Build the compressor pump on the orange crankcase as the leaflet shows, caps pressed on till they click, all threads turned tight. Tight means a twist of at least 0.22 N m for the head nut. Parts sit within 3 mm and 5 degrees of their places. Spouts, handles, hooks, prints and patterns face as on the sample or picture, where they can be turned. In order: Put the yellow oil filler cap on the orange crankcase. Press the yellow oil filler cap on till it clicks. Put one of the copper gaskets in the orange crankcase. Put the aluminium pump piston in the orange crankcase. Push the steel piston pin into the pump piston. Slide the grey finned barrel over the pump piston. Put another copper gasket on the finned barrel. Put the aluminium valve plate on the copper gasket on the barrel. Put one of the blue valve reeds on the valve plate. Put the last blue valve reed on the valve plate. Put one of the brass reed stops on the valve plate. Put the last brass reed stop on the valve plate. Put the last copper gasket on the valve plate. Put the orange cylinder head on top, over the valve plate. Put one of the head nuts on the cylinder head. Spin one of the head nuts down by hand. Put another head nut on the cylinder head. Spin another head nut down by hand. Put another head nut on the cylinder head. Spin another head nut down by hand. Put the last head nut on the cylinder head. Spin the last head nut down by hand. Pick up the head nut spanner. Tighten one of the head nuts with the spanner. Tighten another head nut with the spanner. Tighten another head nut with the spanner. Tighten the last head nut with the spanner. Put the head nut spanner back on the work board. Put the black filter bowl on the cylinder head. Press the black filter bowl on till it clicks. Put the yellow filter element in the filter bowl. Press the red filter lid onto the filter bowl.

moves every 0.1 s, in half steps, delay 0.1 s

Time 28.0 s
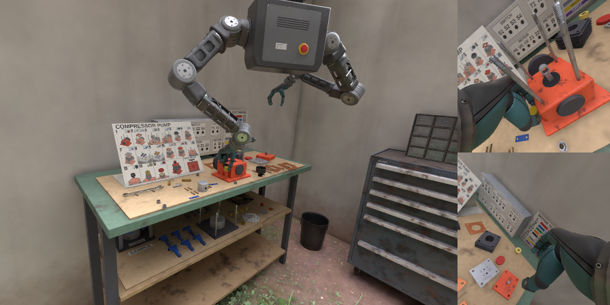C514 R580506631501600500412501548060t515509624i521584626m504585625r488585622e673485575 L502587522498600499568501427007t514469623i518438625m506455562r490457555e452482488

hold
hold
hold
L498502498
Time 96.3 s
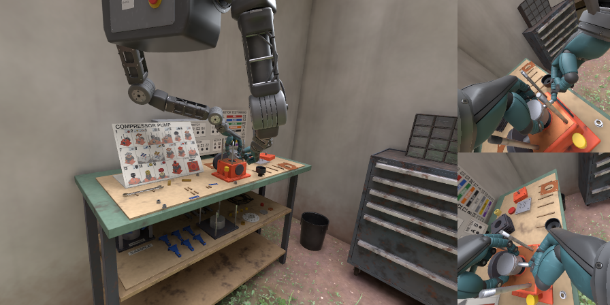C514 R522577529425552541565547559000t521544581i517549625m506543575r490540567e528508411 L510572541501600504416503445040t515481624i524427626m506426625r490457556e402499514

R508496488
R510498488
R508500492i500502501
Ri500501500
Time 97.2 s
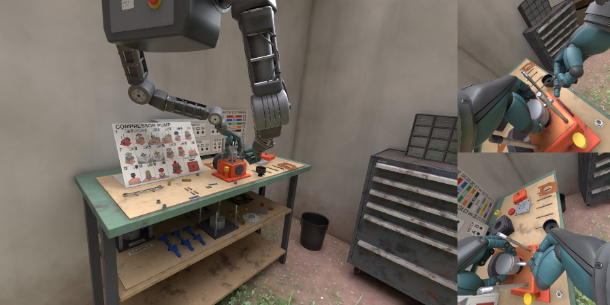C514 R523576527425551542565547559000t521544581i517548625m506543575r490540567e530508408 L510572541501600504416503445040t516481624i524427626m506426625r490457556e402500513

R488502514
R490498512
R486494514
R484492518
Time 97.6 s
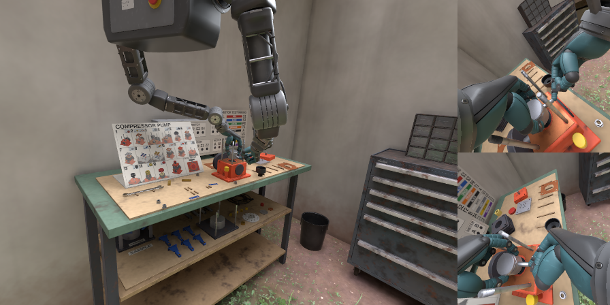C514 R522577528425552541565547559000t521544581i517548624m506543575r490540567e529508411 L510572541501600504416503445040t516481624i524427626m505426625r490457556e402499513

R477492521
R473492525
R471490531
R469488533
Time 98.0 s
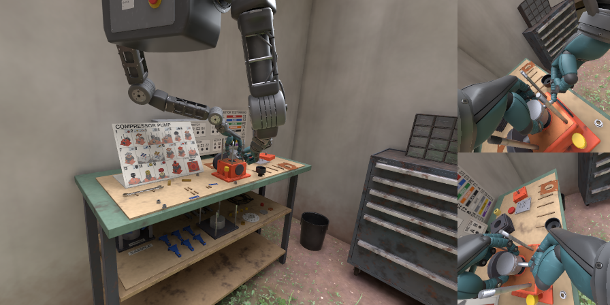C514 R522577529426553541566547558000t521544581i517546624m506543575r490540567e528508411 L510572540501600504417503445040t514481624i524427626m505426625r490457556e402499514

L498498502
hold
hold
R479484523i500502501e504498506
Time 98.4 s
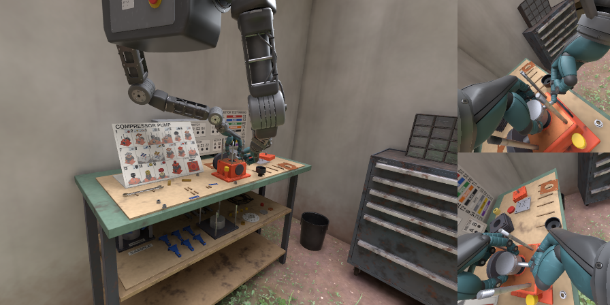C514 R521578529426553541566548558000t521544581i518546624m506543575r490540567e527508412 L510572540501600504417503445040t513481624i524427626m505426625r490457556e402499514

R486484516i500503501
R494486508
R500490500i500503501
R506494494i499504501
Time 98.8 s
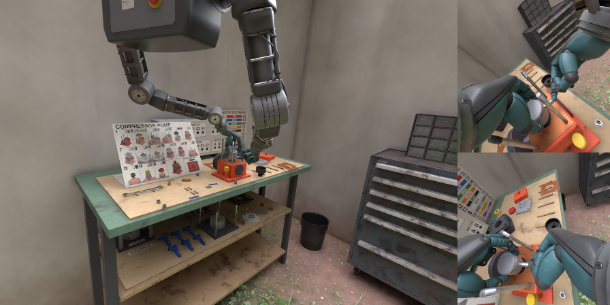C514 R522576528425552541565547559000t521544581i518547624m506543575r490540567e530507410 L510572541501600504417503445040t515481624i524427626m505426625r490457556e402499513

R512498488
R510500488
Ri500502501
Ri500502501
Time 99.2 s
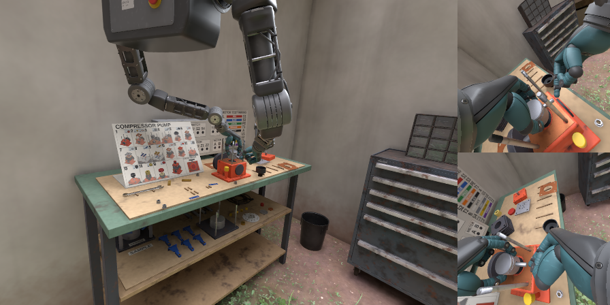C514 R524576527425551541565547559000t521544581i517547624m506543575r490540567e531507408 L510572541501600504417503445040t516481624i524427626m505426625r490457556e402499513

Ri500501500
R500500500i500499500
R496504504 L502498502
R492506508 L504498504
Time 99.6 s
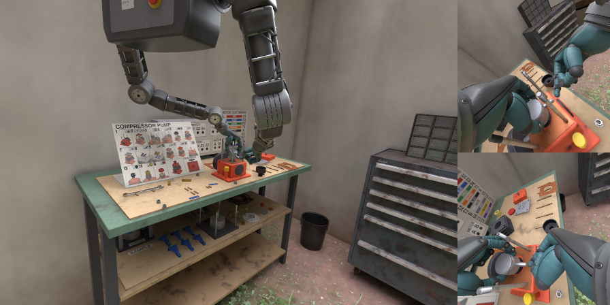C514 R524576527425551542565547559000t521544581i517547624m506543575r490540567e531507408 L510572541501600504416503445040t516481624i524427626m505426625r490457556e402499513

R490504510
R490500510
R490498512
R488494516
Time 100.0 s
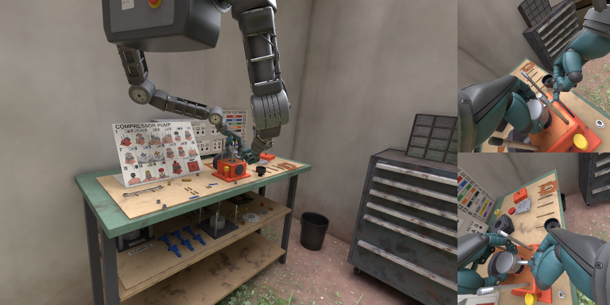C514 R522577528425552541565547559000t521544581i517548625m506543575r490540567e530508410 L510572541501600504416503445040t515481624i524427626m505426625r490457556e403499514

R483492520
R481490524
R477488527504500502500
R473488531
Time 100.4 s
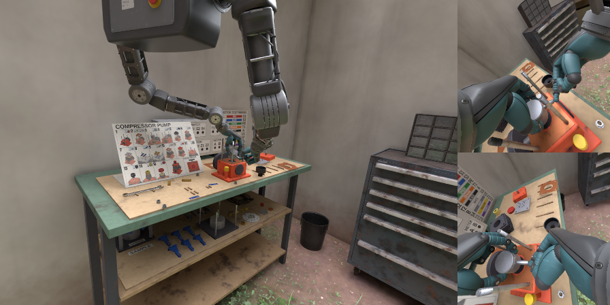C514 R522578528426553541566548558000t521544581i517547624m506543575r490540567e529508411 L510572541501600504417503445040t514481624i524427626m505426625r490457556e403499514

R469486535
R467484539i500501500
Lt506479496m501509498
Ri499503501
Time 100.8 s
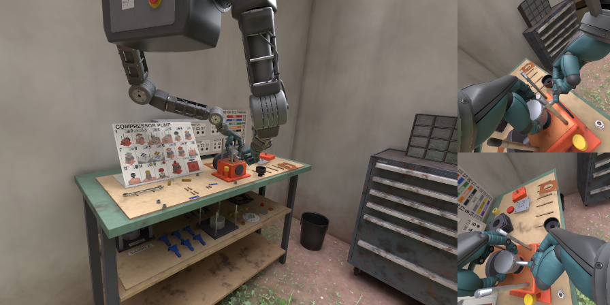C514 R522578528426554540566548558000t521544581i518545623m506543575r490540567e529508411 L511572541501600504417503445039t513481624i524427626m505426625r490457556e402499514

hold
Ri499504502
R469482537
R475482529 Lt507479496
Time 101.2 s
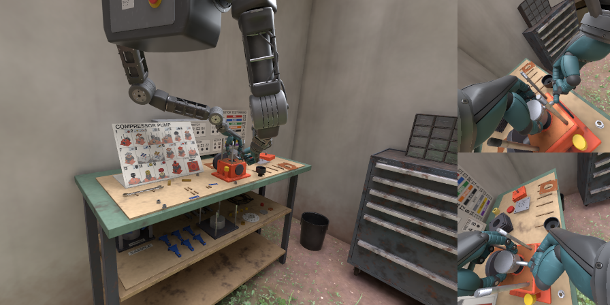C514 R522578528426554540566548558000t521544581i518545623m506543575r490540567e529508412 L511572541501600504417503445040t513481624i524427626m506426625r490457556e402499514

R488486516i499505501
R494486508 L498500502
R500492500
R506496492
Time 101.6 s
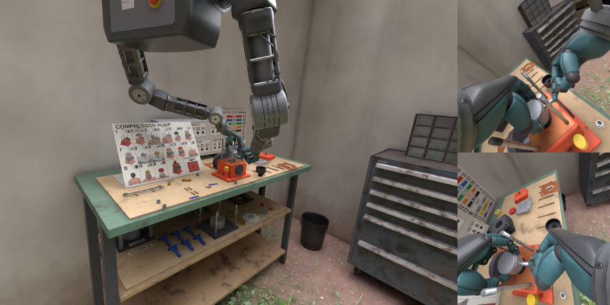C514 R522576529425552541565547559000t521544581i518546624m506543575r490540567e529508410 L510572541501600504416503445040t516481624i524427626m506426625r490457556e402499514

R512498486i499505502 Li498511497
R510500488i499506502
R506500494i500503501
Ri500499500
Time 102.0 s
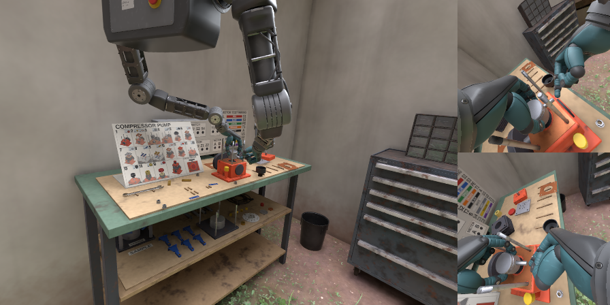C514 R523576527425551542565547560000t521544581i517551625m506543575r490540567e531507408 L510572541501600504417503445040t518481625i524427625m506426625r490457556e402499513

Lt501479496
hold
hold
hold
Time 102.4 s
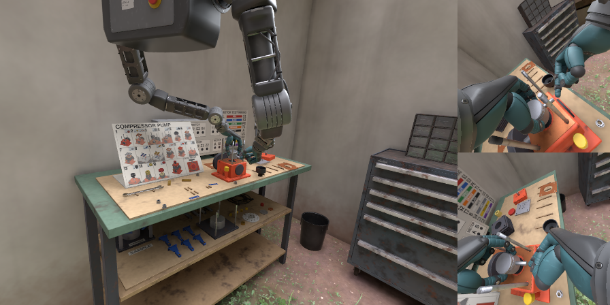C514 R524576526425551542565547560000t521544581i517547624m506543575r490540567e531507408 L510572541501600504416503445040t517481625i524427625m506426625r490457556e402499513

R498502502
R498504504 L500500498
R496506506 Lt501479495i498511498
R496506506
R494504506
